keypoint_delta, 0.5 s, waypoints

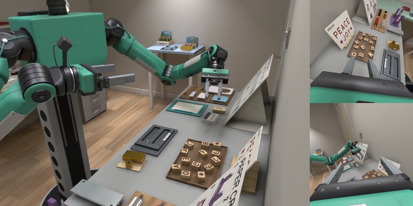R -103 186 627, 83 7 56, 56 0 -83, 110. L 224 373 884, -21 64 -74, -97 -2 26, 38. Base. Camera 562, -1 41 91, 100 3 0

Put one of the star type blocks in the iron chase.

R500500499500500500500500501 L514569391496530542482527528 B500500500
